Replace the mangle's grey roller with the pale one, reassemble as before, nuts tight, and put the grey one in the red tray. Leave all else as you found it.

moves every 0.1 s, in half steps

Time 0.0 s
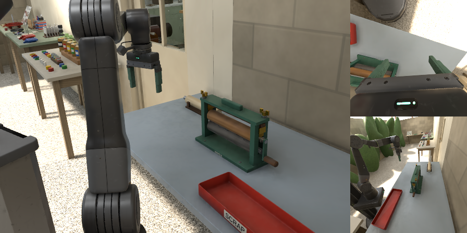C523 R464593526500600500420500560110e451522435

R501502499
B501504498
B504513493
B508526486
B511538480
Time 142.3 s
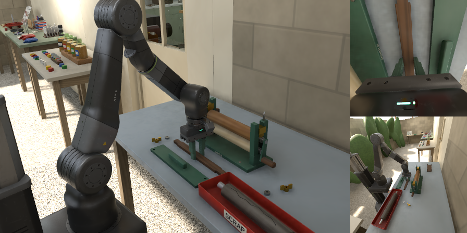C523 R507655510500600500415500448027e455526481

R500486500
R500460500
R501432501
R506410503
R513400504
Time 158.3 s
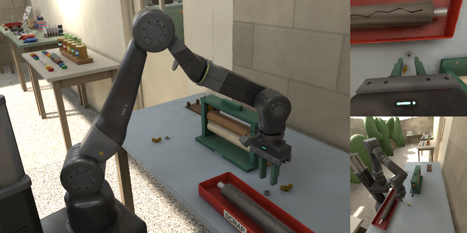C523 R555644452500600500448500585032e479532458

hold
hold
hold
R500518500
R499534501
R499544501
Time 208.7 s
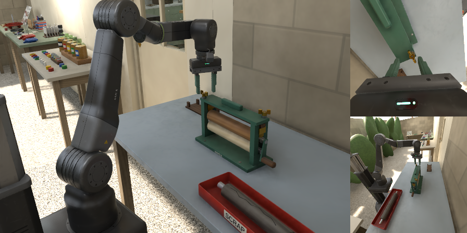C523 R518608549499600500402499480050e452528489

R485514470
R495506489
R499502499500500500500
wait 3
R499502499500500500460
R499502499500500500460
R499502499500500500460
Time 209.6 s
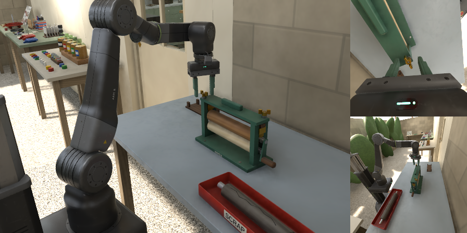C523 R516609546500600500402500480050e451526486

hold
hold
R500500500500500500469
hold
hold
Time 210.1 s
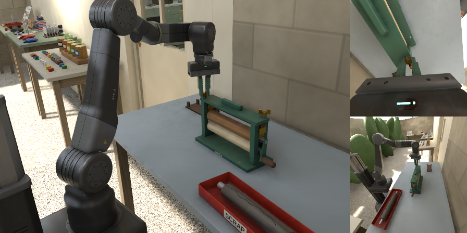C523 R517609546500600500402500480014e451526486

hold
hold
R499500499500524500500
R499500499500568500500
R499500499500598500500
R499500499500606500500
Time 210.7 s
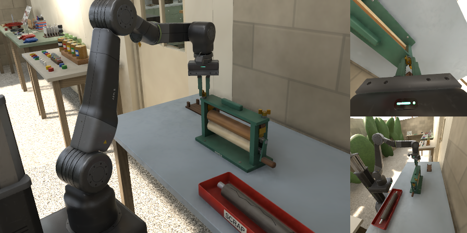C523 R517609546500600500403500523014e451526486

R499500499500606500500
R499500499500606500500
R500500500500604500500
R500500500500598500500
R500500500500592500500
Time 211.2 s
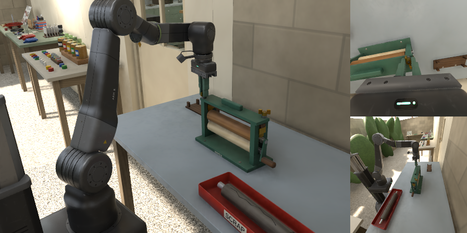C523 R516609546500600500465500594014e451526486

R499500499500588500500
R499500499500584500500
R500500497500580500500
R500500497500578500500
R500500497500576500500
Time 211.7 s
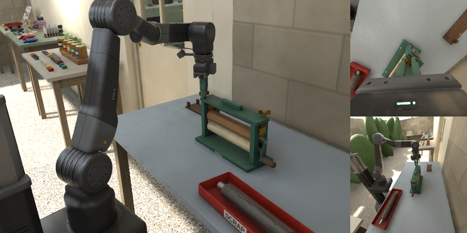C523 R517609546500600500539500592014e451526486

R499500499500572500500
R499500499500568500500
R499500499500562500500
R499500499500552500500
R499500499500538500500
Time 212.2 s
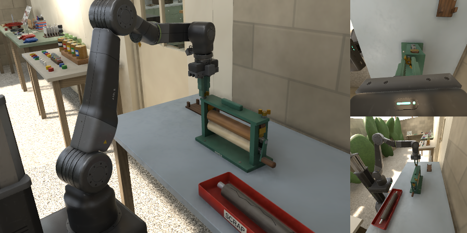C523 R517609546500600500581500559015e451526486

hold
R499500499500512500500
hold
hold
hold
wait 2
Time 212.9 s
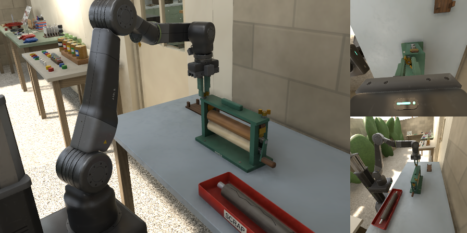C523 R517609546500600500585500553016e451526486

hold
R500500497500506500540
R500500497500506500540
R500500497500506500540
R499500499500506500540
R499502499500504500540
R499502499500502500524
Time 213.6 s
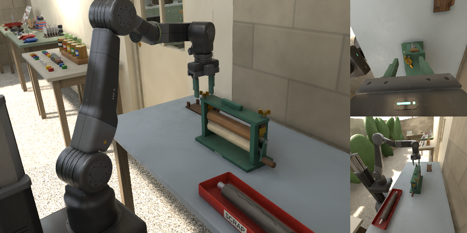C523 R517609546500600500586500551056e451526486

hold
hold
R500502500
hold
R497498497
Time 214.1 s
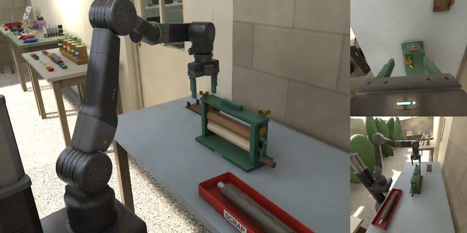C523 R517609546500600500586500551080e451526486

R485482490
R466462480
R445450467
R433446456
R427448453
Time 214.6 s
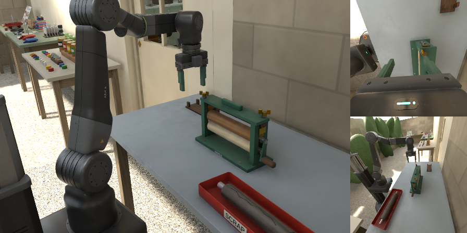C523 R504597538500600500586500551080e441521476

R430454456
R447466465
R464480477
R480492488
hold
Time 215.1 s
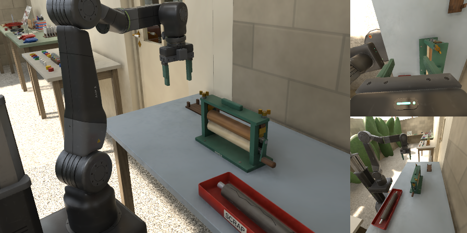C523 R493590531500600500586500551080e432517463

hold
hold
hold
hold
hold
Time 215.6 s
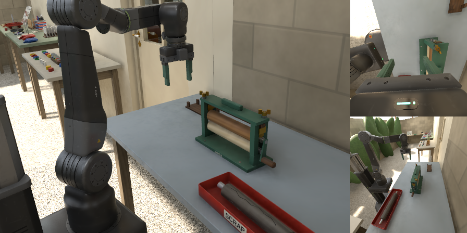C523 R493590531500600500586500551080e432517464

hold
hold
hold
hold
hold
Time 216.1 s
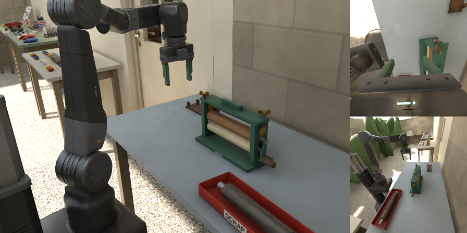C523 R493590531500600500586500551080e432517464

done
